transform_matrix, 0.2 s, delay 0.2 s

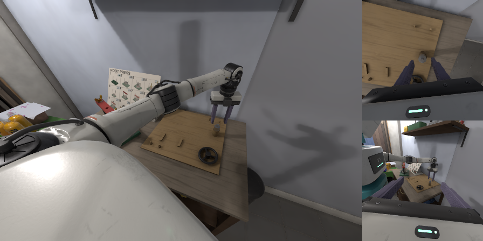R 376 -294 410, 22 96 -19, 97 -23 -6, 128. L 629 243 118, -1 0 -100, 67 -74 -1, 58. Base. Head 43 41. Camera 132 57 551, 55 51 -66, 68 -73 0
right matrix: 0.105 0.971 0.216 0.376 0.166 -0.231 0.959 -0.294 0.980 -0.065 -0.186 0.410; gripper: 0.128
left matrix: 0.745 0.667 -0.011 0.629 0.667 -0.745 -0.002 0.243 -0.010 -0.006 -1.000 0.118; gripper: 0.058
base: 0.000 0.000 0.000
head: 0.752 0.721

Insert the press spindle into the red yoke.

right matrix: 0.105 0.971 0.215 0.376 0.166 -0.231 0.959 -0.294 0.981 -0.065 -0.185 0.410
left matrix: 0.745 0.667 -0.001 0.629 0.667 -0.745 -0.001 0.244 -0.001 0.000 -1.000 0.110
head: 0.750 0.721
